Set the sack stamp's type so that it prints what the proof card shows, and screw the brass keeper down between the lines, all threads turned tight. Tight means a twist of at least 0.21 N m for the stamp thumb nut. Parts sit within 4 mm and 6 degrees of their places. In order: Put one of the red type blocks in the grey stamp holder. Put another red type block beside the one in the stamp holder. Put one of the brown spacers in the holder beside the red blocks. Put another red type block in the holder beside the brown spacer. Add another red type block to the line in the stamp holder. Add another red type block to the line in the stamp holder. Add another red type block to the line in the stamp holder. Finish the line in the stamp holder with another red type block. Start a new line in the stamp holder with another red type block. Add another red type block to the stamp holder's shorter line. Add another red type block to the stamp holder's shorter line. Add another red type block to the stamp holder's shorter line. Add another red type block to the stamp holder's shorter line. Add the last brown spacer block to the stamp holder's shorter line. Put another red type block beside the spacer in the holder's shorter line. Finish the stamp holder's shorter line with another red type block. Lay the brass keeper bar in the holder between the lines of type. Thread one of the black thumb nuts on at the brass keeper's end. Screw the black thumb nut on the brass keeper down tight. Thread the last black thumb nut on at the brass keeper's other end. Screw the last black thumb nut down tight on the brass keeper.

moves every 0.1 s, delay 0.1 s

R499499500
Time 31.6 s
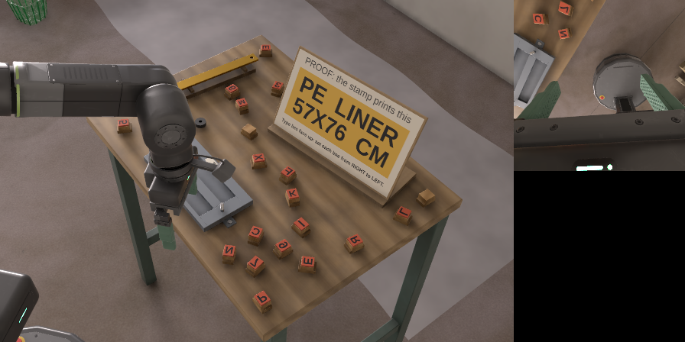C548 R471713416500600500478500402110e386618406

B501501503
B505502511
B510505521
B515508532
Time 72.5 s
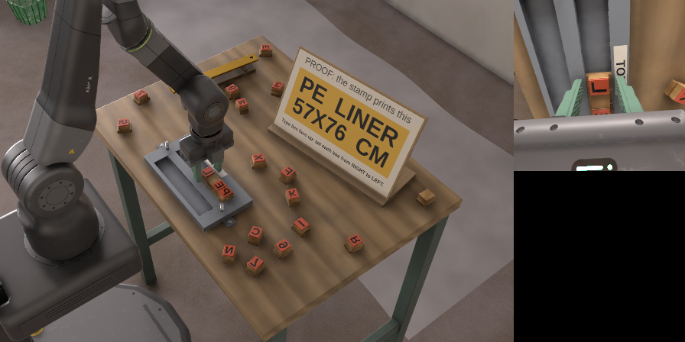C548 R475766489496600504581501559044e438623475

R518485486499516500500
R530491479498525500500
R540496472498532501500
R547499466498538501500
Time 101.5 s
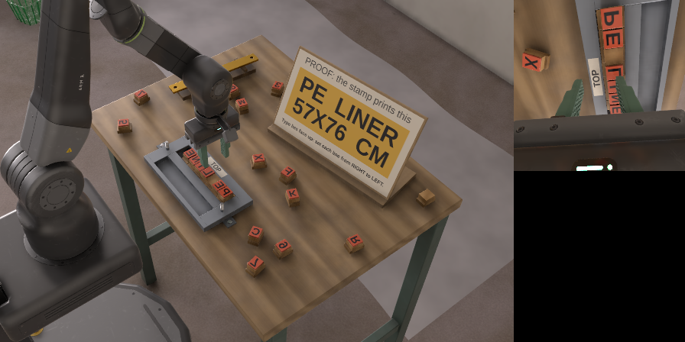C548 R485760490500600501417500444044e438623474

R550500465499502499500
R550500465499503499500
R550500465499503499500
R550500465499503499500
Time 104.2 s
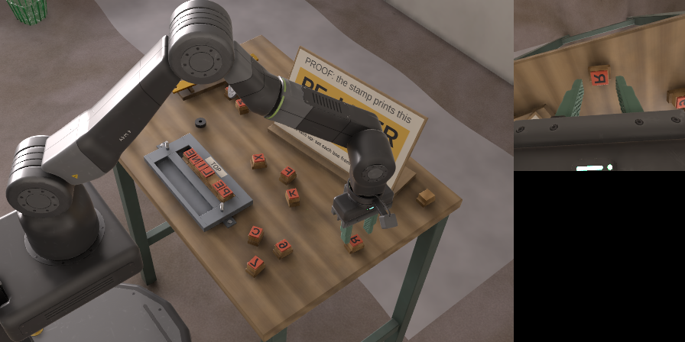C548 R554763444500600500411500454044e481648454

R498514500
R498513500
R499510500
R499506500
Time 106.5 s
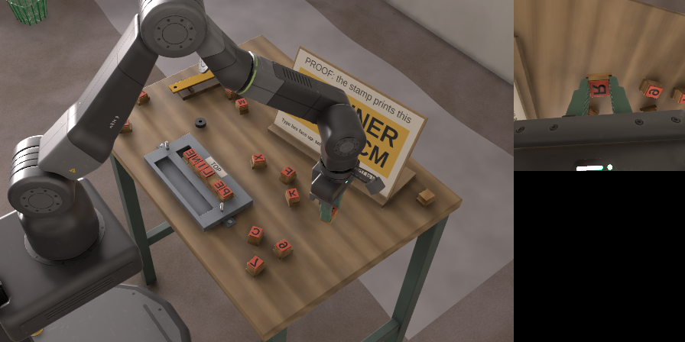C548 R536757457498600499458498409026e467636460

R453499533500454503500
R453499533500453502500
R452499534501453503500
R452499534501453504500
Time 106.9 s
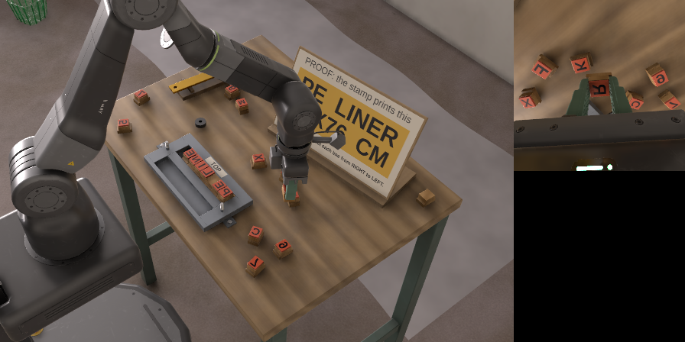C548 R517757469497600497520498402026e458631466

R453499533502453504500
R453499533502453503500
R453499533502453503500
R453499533502454504500
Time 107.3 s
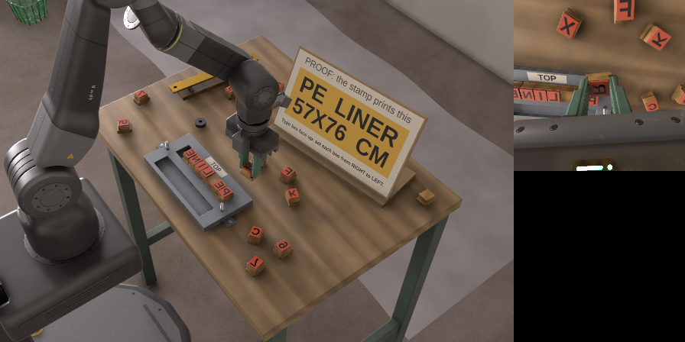C548 R494757486494600495585502448026e443625473

R453499533503454505500
R454500533503454505500
R456500531503456504500
R461499528503461504500
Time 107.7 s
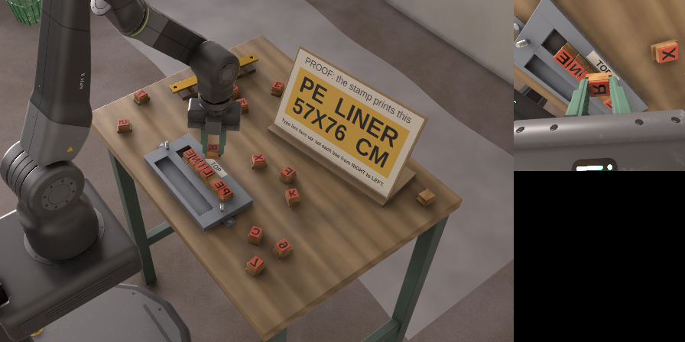C548 R473757500492599493598509515026e432622479

R467500524503467504500
R474503519502474503500
R480505515502480502500
R488507509502488502500
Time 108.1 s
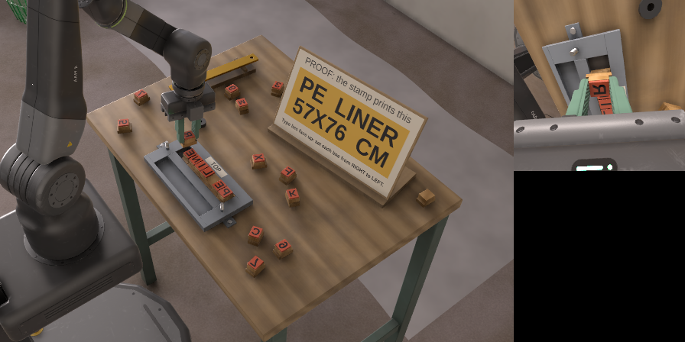C548 R461758509491599492583512555026e426622483

R494508503501495501500
R498505500500498500500
hold
hold
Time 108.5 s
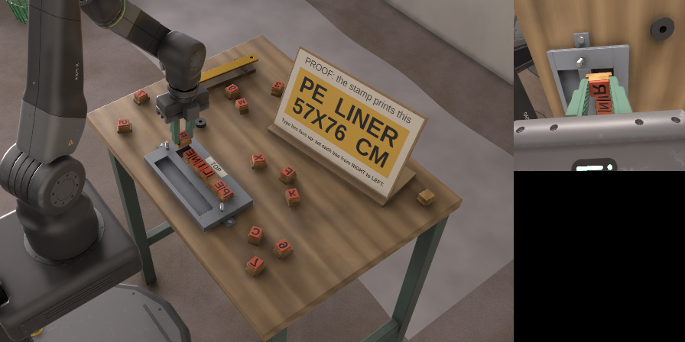C548 R459760510490599492580512559026e426623485

hold
hold
hold
R501500499
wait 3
R499506499
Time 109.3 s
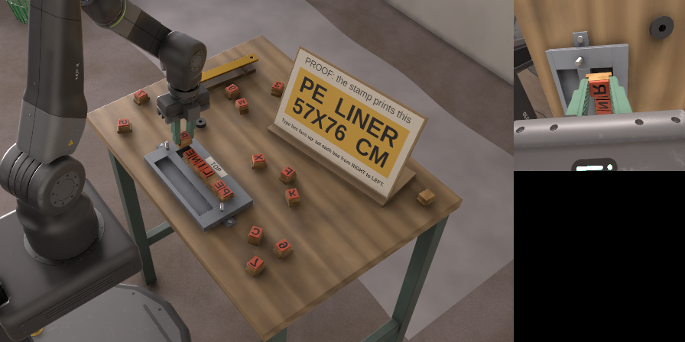C548 R460760510491599492580512559026e427623485

R499512499501500501500
R501511497
R503507495
R502506497
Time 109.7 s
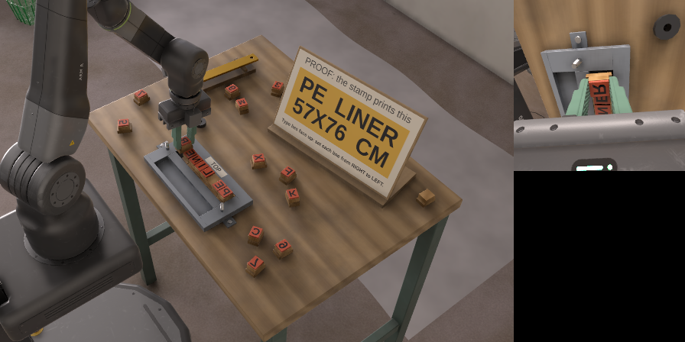C548 R460765508489599493580513559026e430625488

R501505499
R501504500
R501503500500500499500
R500505499504500494500
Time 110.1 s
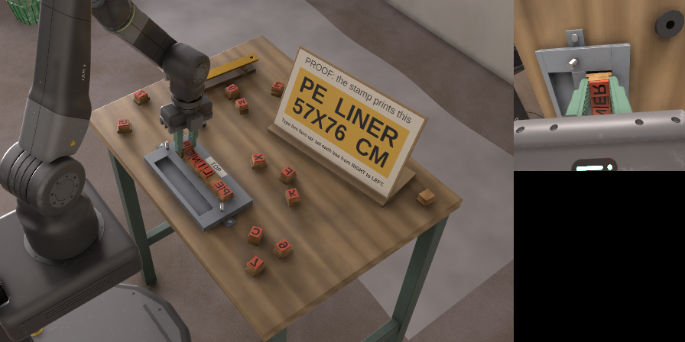C548 R461767509490599493580512559026e431626490

R498506499507500490500
R498504499505500493500
R499501499
hold
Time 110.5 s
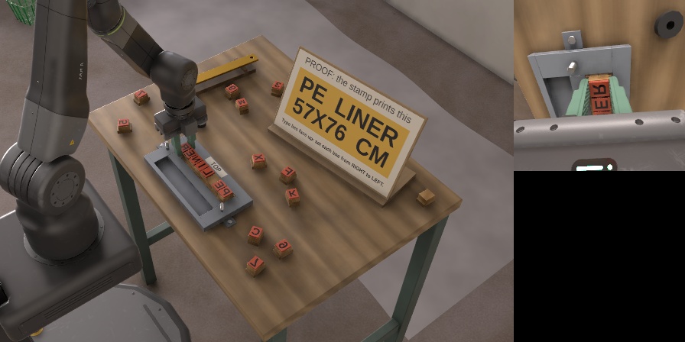C548 R460769508500600500580500560026e429625489

hold
R500500499500500500518
hold
hold
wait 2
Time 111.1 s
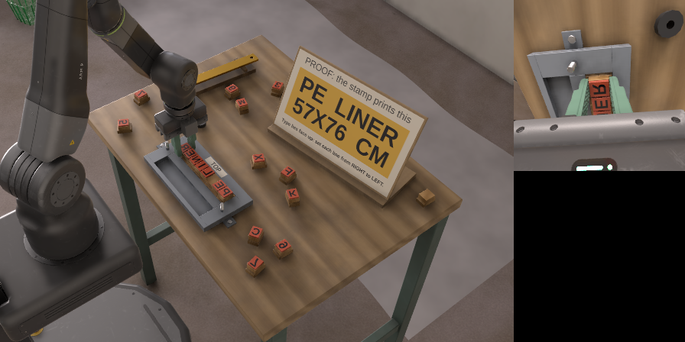C548 R460769508499600500580501560044e429625489

hold
R499494500
R499485500
R492480504500502500500
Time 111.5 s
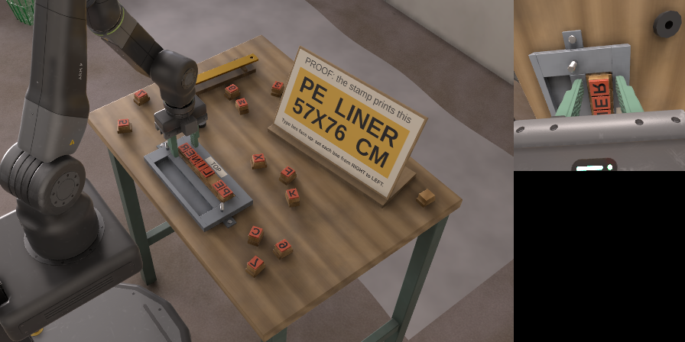C548 R460766508499600500580501560044e427624486

R480482511500506500500
R466487519500511500500
R454494525500515500500
R448498529500516500500
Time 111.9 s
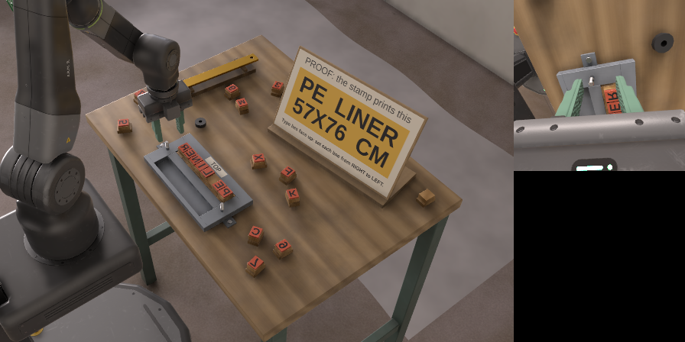C548 R446760516500600500588500547044e416620484

R448500529500516500500
R453501526500515501500
R462503521500513501500
R473505515501509501500
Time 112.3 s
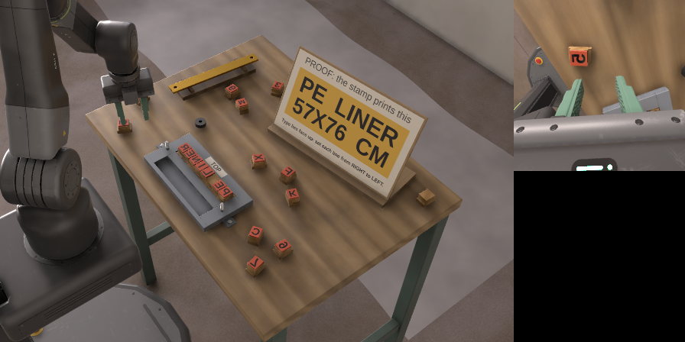C548 R425761527500600499597500526044e406621488

R485506508501505501500
R494506503
R498503501
hold
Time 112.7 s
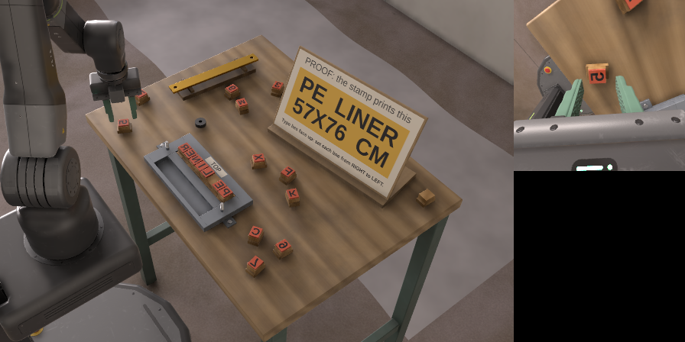C548 R421763530500600500598500521044e404622491

hold
hold
R500505499500502500500
R499511500500503500500
R498514501
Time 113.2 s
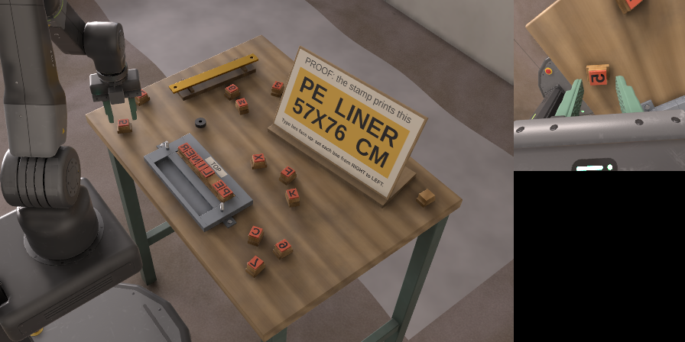C548 R421765530500600500598500519044e404624493

R499513500500501500500
R500510500
R500506499
R500502499
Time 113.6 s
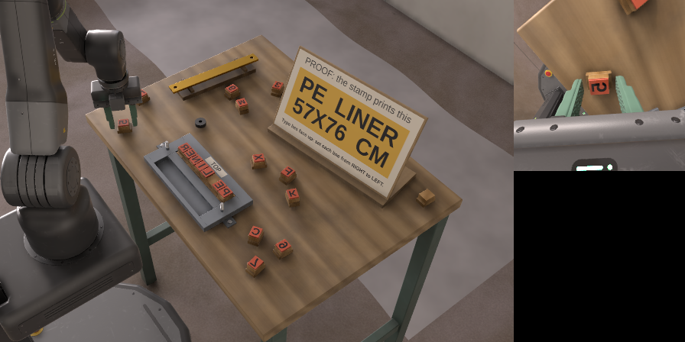C548 R420770530500600500598500518044e403626499

hold
R500500499500500500469
hold
hold
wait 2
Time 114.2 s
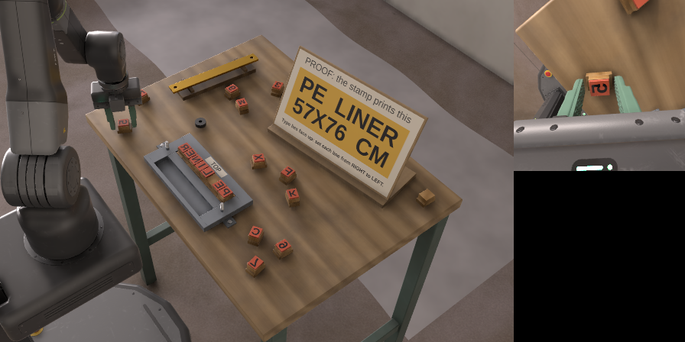C548 R420770530500600500598500518026e403626499

hold
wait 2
R501488499
R501477499500501500500
R504473495501505500500
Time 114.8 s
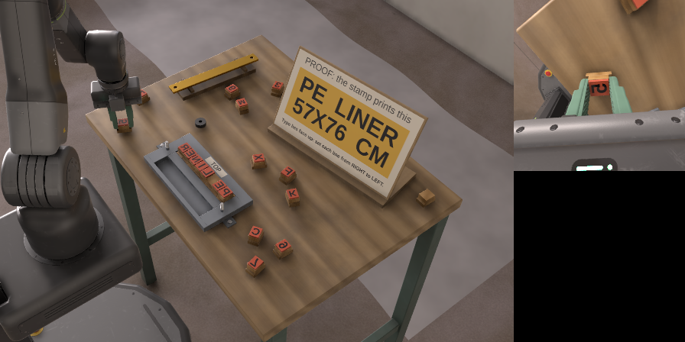C548 R421767530500600500598500518026e403624494

R508474489501512499500
R515481480500523499500
R522489472501532499500
R528496465502540499500
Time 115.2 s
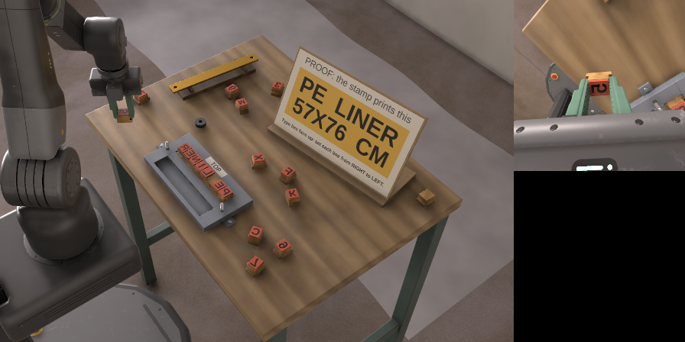C548 R426757524501600501600499492026e406618480

R530499461502546499500
R531500460502547499500
R532500460502547499500
R532499460503548499500
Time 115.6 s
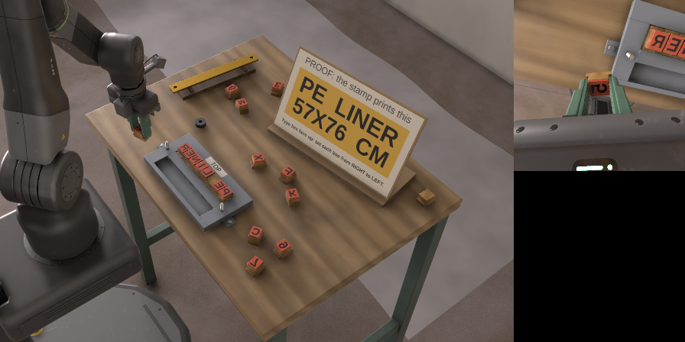C548 R439757507503600503571500430026e411616472

R532500460503548499500
R532500460503548500500
R532500460503547500500
R532500460504547500500
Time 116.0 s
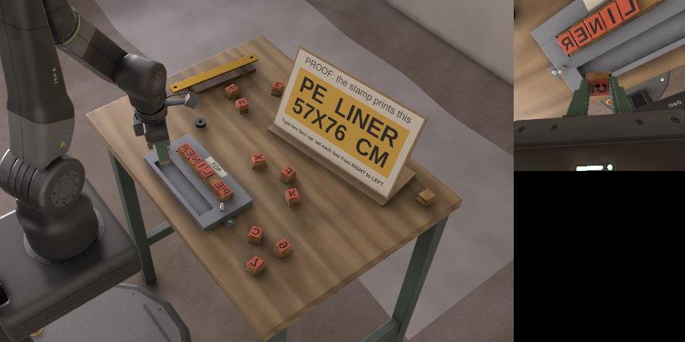C548 R454757490505600505505505400026e416616465

R531500461504546500500
R528500465504542500500
R525500469503536500500
R520502475502529501500
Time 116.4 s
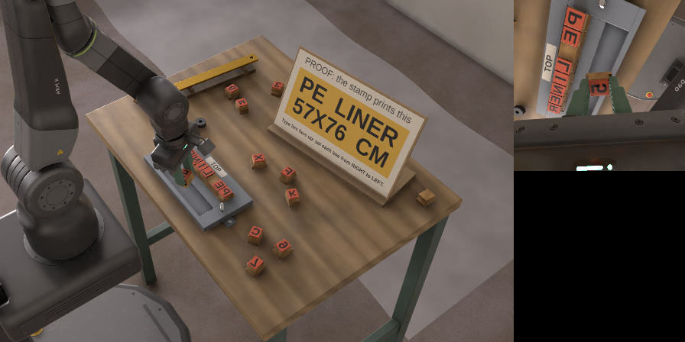C548 R467757474509599508442511419026e422616460

R515505481502522501500
R510507489501514500500
R505508495500507500500
R501505498
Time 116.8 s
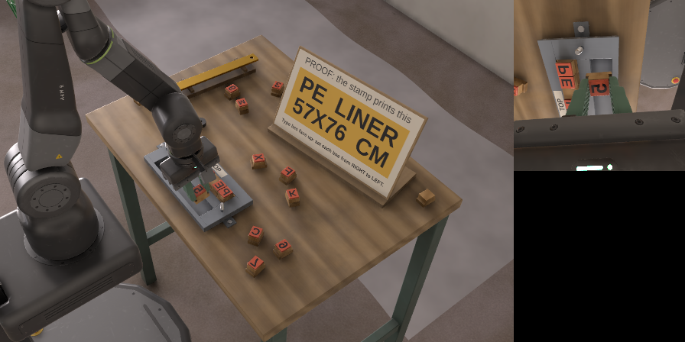C548 R473759467510599507421512440026e428617461

hold
R499500500
hold
hold
